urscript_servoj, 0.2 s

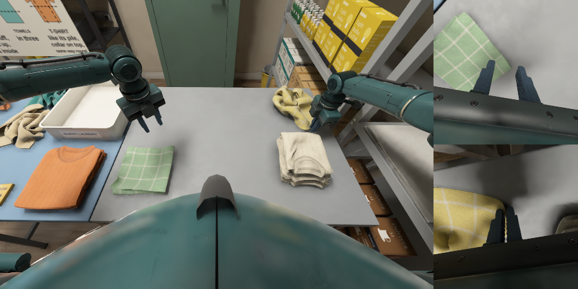R joints 75 40 -95 52 87 -69 100, 581 -384 834, 4 -4 -100, -100 -5 -4, 5. L joints 88 44 -98 98 84 -79 -86, 494 204 941, 8 0 -100, 63 -77 5, 36. Torso joints 428. Base. Head 0 53. Camera 103 1 1348, 61 0 -79, 0 -100 0
servoj([1.3107, 0.7064, -1.6629, 0.9071, 1.5191, -1.2102, 1.7491]) # right
rq_move(243) # right
servoj([1.5445, 0.7727, -1.7064, 1.7082, 1.4606, -1.3741, -1.5004]) # left
rq_move(171) # left
set_torso([0.428])
set_base([0.000, 0.000, 0.0000])
set_head([0.0003, 0.9187])

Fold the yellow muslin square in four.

servoj([1.3057, 0.7028, -1.6632, 0.8971, 1.5218, -1.2096, 1.7438]) # right
rq_move(255) # right
servoj([1.5445, 0.7709, -1.7064, 1.7060, 1.4612, -1.3747, -1.5010]) # left
